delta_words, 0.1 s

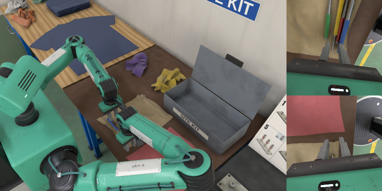R -80 959 612, -1 100 -1, -74 -1 -67, 28. L -174 962 790, 1 100 0, -79 1 -61, 23. Base. Camera 1012, -1 71 70, 100 2 0

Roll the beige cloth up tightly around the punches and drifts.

R left 14 down 5 away 14 cw 2 L left 37 down 3 away 9 tipaway 0 open 3 B500500500
